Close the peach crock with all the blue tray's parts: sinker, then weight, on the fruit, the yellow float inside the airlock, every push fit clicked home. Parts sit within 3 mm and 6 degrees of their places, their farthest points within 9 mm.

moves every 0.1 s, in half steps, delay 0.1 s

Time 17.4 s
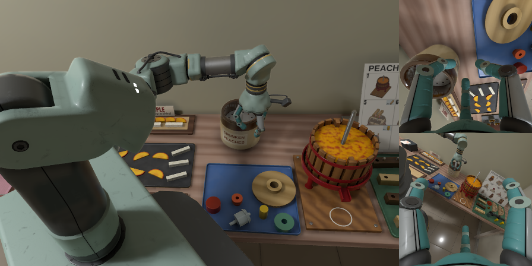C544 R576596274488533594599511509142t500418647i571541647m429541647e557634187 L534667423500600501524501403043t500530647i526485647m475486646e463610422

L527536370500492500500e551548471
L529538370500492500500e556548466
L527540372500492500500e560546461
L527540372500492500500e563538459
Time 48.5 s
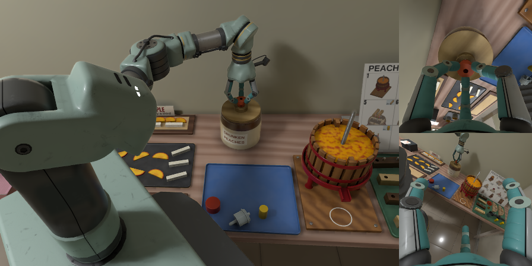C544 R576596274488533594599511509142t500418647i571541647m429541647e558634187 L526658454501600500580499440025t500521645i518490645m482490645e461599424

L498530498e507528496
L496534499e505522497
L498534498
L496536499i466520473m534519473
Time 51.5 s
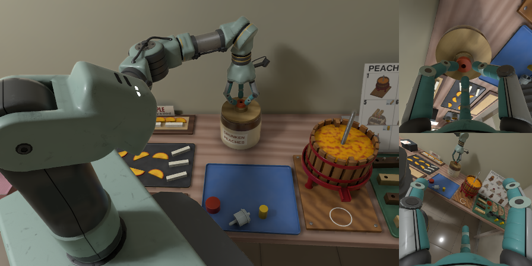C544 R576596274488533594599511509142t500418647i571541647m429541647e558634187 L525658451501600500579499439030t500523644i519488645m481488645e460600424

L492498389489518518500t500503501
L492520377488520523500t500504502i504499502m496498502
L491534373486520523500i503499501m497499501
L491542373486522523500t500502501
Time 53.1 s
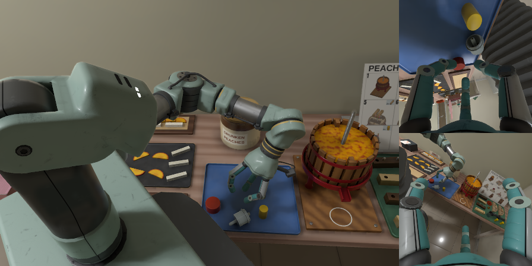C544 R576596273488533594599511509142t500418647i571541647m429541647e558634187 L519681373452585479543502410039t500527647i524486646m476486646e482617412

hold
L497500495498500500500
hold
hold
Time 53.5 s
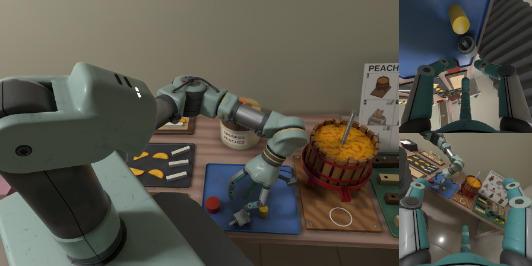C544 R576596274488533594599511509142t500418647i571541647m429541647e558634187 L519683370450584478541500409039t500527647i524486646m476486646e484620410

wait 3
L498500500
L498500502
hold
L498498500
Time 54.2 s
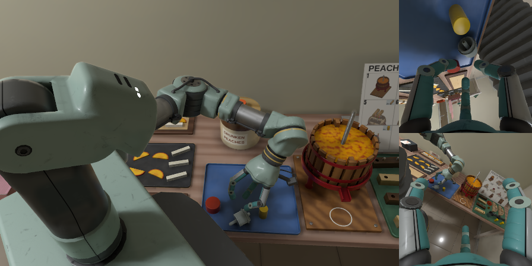C544 R576596274488533594599511509142t500418647i571541647m429541647e558634187 L519683370450584478541500409039t500527647i524486646m476486646e484620410

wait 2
Lt500524500i491505501m509505501
Li491505502
Lt500521500i490506501m510506501
Li491505499m508505499
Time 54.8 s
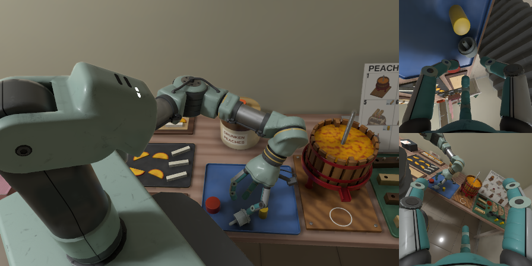C544 R576596274488533594599511509142t500418647i571541647m429541647e558634187 L519683370450584478541500409043t500545647i519489648m481489648e484620410

Lt500504500
hold
hold
hold
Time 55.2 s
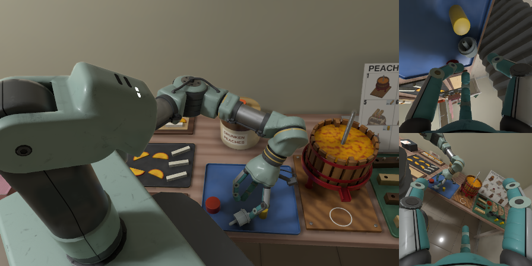C544 R576596274488533594599511509142t500418647i571541647m429541647e558634187 L519683370450584478541500409036t500554647i510494647m490494647e484620410

Lm501500500
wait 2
L496510503
L496526503
L493544504500498500500
L488552500
L483552495
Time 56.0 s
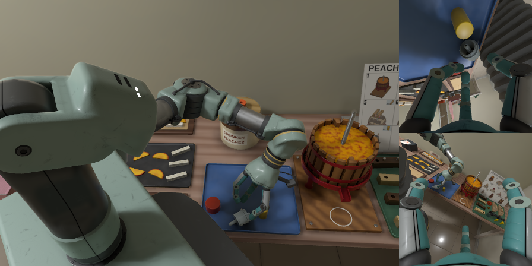C544 R576596273488533594599511509142t500418647i571541647m429541647e558634187 L519686370450584477541500409036t500554647i510494647m490494647e484622409

L478546492
L479536488
L484524489
L490512492
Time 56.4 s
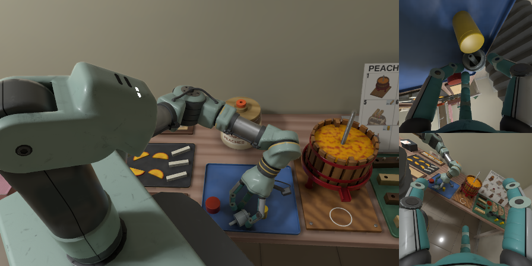C544 R576596274488533594599511509142t500418647i571541647m429541647e558634187 L516695369450584477542500409036t500554647i510494647m490494647e482627409

L495504497
hold
hold
hold
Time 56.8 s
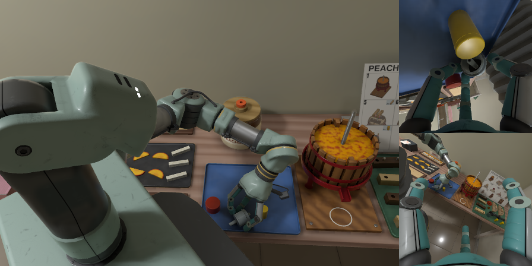C544 R576596274488533594599511509142t500418647i571541647m429541647e558634187 L515697368451584477542500409036t500554647i510494647m490494647e482628408

Lt500478500
Lt500475500
Lt500477499
Lt500475496i500503499m500502499
Lt500472493i500507498m499506498
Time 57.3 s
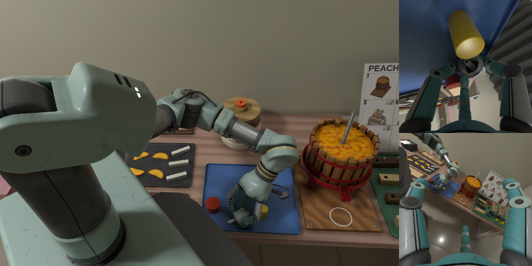C544 R576596273488533594599511509142t500418647i571541647m429541647e558634187 L515697368451584477542500409028t500539648i510490648m490491647e482628408

Lt500470490i499513496m499512497
Lt500468487i498520495m499518496
Lt500467486i495521493m502520495
Lt500467485i492523491m505521494
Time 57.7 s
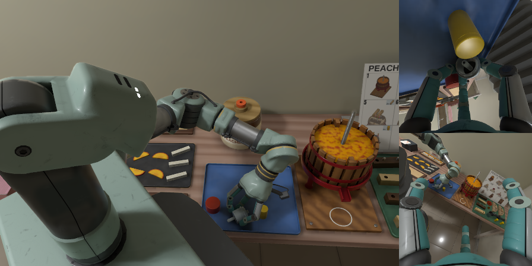C544 R576596273488533594599511509142t500418647i571541647m429541647e558634187 L515697368451584477542500409029t500534649i511487648m490487647e482628408

hold
hold
L498490513503500493500
L499480527505500487500
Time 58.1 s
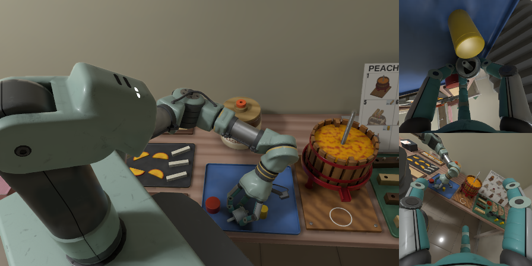C544 R576596273488533594599511509142t500418647i571541647m429541647e558634187 L515697368450584477542500409028t500534649i511488648m490488647e482628408

L500464549510500478500
L500452563513500471500e449468539
L501440577515498464500
L501434587518498460500
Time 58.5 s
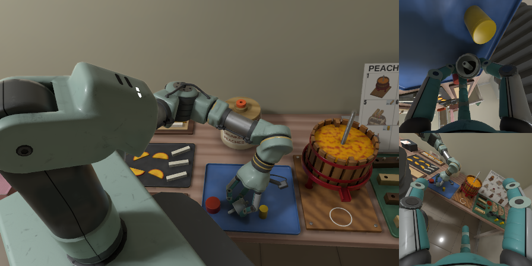C544 R576596274488533594599511509142t500418647i571541647m429541647e558634187 L516693373457588480542500409028t500534649i511488648m490488648e476624413

L503430593520498457500
L501432594520498457500
L501432594520498457500
L501432594520498457500
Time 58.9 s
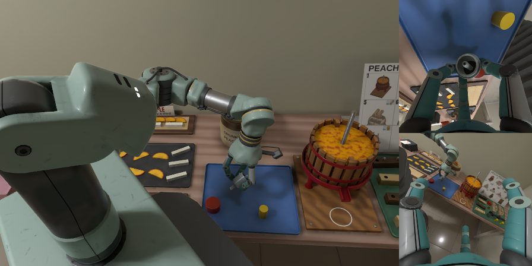C544 R576596274488533594599511509142t500418647i571541647m429541647e558634187 L517682390483598491543499410028t500534649i511488648m490488648e462617421

L503432593520500457500
L503432593520500457500
L503434593520500457500
L501434596520498457500
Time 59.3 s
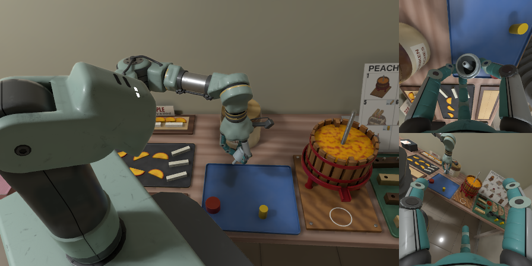C544 R576596274488533594599511509142t500418647i571541647m429541647e558634187 L519672405505600501543498410028t500534649i511488648m490488648e446611426

L501436596518498458500
L501438598518498456500
L502442600518498456500
L502446602520498455500
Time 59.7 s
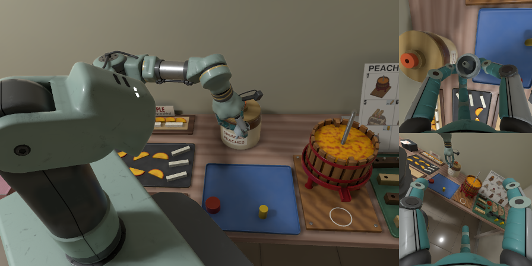C544 R576596274488533594599511509142t500418647i571541647m429541647e558634187 L520659423533594513543497410028t500534649i511488648m490488648e431608426

L503454604520498457500
L503462604520498457500
L504476599518498460500
L504488589515500464500
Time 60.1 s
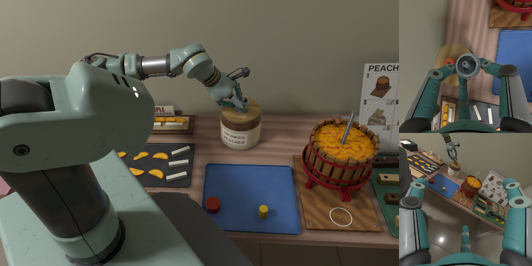C544 R576596274488533594599511509142t500418647i571541647m429541647e558634187 L522651441555580523544496410028t500534648i511488648m490488648e419609425

L504500569513500473500
L501504547508500480500
L501504524506500489500
hold
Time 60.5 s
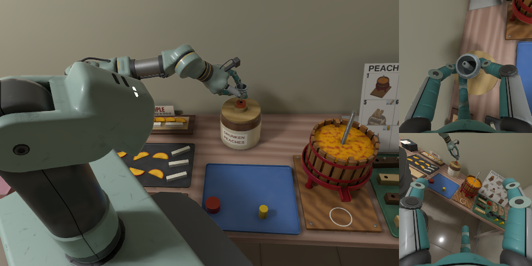C544 R576596274488533594599511509142t500418647i571541647m429541647e558634187 L523650455568567528543495410028t500534648i511488648m490488648e414611423

L498498500502500498500
hold
hold
L500502498498500502500
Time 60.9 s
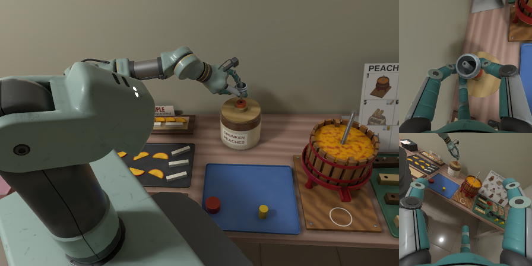C544 R576596274488533594599511509142t500418647i571541647m429541647e558634187 L523650456570565529543495410028t500534648i511488648m490488648e413612423

L500506498499500504500
L502508498497500507500
L500508498
hold
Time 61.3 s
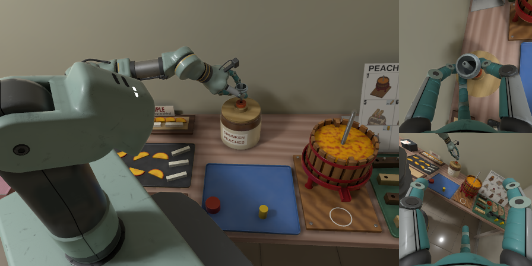C544 R576596274488533594599511509142t500418647i571541647m429541647e558634187 L524651456569566529543495410028t500534648i511488648m490488648e414612423

L498502498
hold
hold
hold
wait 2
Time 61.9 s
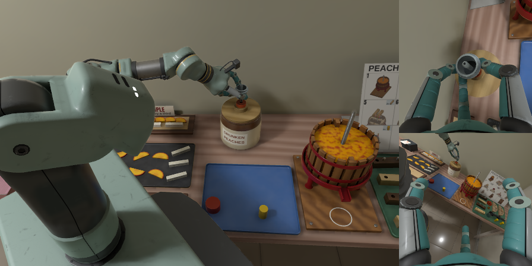C544 R576596274488533594599511509142t500418647i571541647m429541647e558634187 L524653456568568528543495410028t500534648i511488648m490488648e415612423

hold
L497498496
L497502496498500500500
L497514496
L498528498
L500538498
L500536500
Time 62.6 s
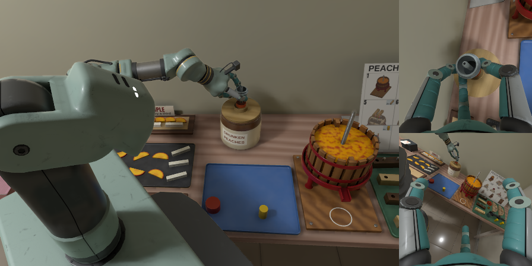C544 R576596274488533594599511509142t500418647i571541647m429541647e558634187 L524654456568568528543494410028t500534648i511488648m490488648e415613423

L500526498
L498514498
L498508498
L500502500
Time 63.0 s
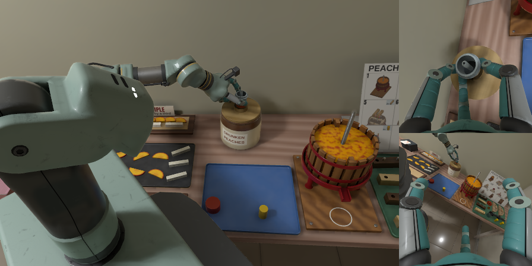C544 R576596273488533594599510509142t500418647i571541647m429541647e558634187 L524659455568568528543494410027t500534648i511488648m491488647e415615423

hold
hold
L498502498500500502500
hold
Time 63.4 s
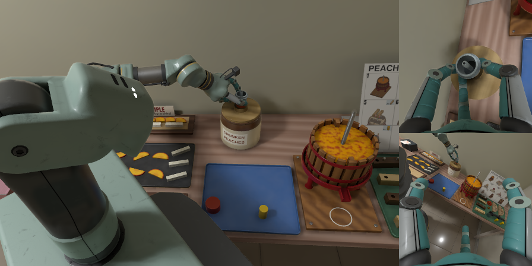C544 R576596274488533594599511509142t500418647i571541647m429541647e558634187 L524659456568568528543494410027t500534648i511488648m491488647e415615423

hold
Lt500511500i504506499m494506499
Lt500528499i506510497m490510497
L500502498t500531499i509513497m486511498
Lt500529496i507513496m487511497
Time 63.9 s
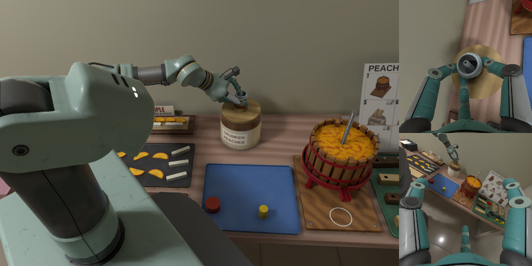C544 R576596274488533594599511509142t500418647i571541647m429541647e558634187 L523659456567568528543495410034t500545649i513491647m488491646e415614423

Lt500506499i504512497m493506500
Lt500494500i500508498m497500503
Lt500490502i497504501m507496503
Lt500494501i492500501m515491501
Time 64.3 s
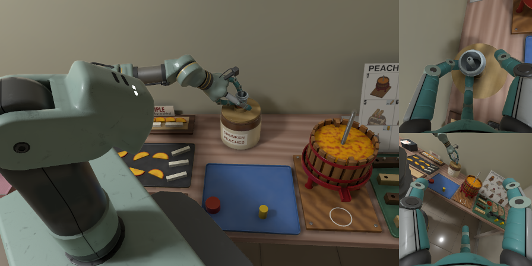C544 R576596274488533594599510509142t500418647i571541647m429541647e558634187 L523660457567569528544495410051t500565647i517496645m481499644e415614423

Li488498500m516491500
Li487497500m507493501
Li489498498m498498501
Li493501497m488503501
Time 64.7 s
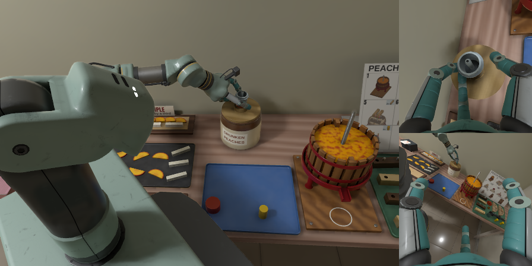C544 R576596274488533594599511509142t500418647i571541647m429541647e558634187 L524659456567568528543495410041t500559648i510490648m495488647e415615423

Li502503497m489506500
Li512505499m489509498
L491492498i516508499m495506498
L483482495i517509498m498504499
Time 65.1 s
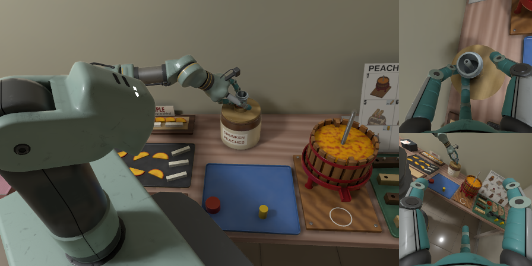C544 R576596274488533594599511509142t500418647i571541647m429541647e558634187 L524660456567569528543495410044t500559648i510490646m485492647e415615423

L474470491i512508498m502501501
L467456488i503506498m504498501
L466444484i490504499m504497501
L469442486i485501499
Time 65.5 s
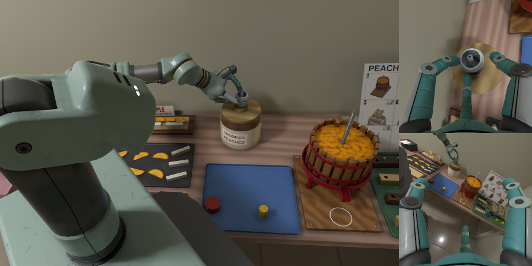C544 R576596274488533594599511509142t500418647i571541647m429541647e558634187 L520656455567569528543494410052t500559648i527496646m484495646e412612423

L478448490t500499500i489500500
L487460496t500498499
L493476497t500498499
hold
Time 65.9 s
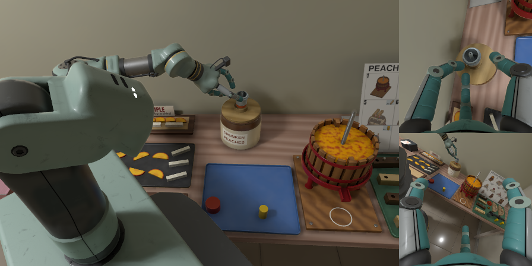C544 R576596274488533594599511509142t500418647i571541647m429541647e558634187 L516648453567569528543495410042t500558648i513498646m487493647e407608422

hold
hold
L501504485498500502500t500495500i510489501m490494500
L505510466497500507500t500487500
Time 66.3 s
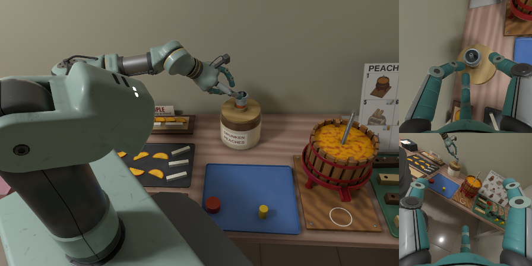C544 R576596274488533594599511509142t500418647i571541647m429541647e558634187 L516646453567569528543494410041t500556647i513498646m486493647e407608422

L514522440493500516500m492495500
L520530416492500520500t500488500
L526540397489500527500t500488500
L528546384487500529500t500488500
